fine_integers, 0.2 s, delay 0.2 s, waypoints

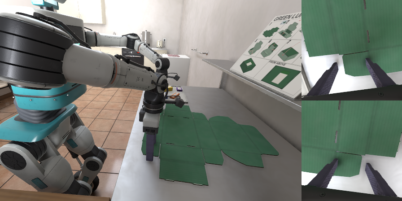R 479 -166 14, 1 3 -100, -9 -100 -3, 80. L 509 174 14, 0 -3 -100, -9 -100 3, 80. Camera 479 -612 398, -2 92 -39, 100 5 5
47875,-16641,1358,-31075,1360,-70,7952,50866,17394,1359,31069,-1329,-37,7975

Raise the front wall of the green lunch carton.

48092,-16501,1257,-30902,1360,-30,7962,51000,17007,1309,31036,-1335,-43,7981
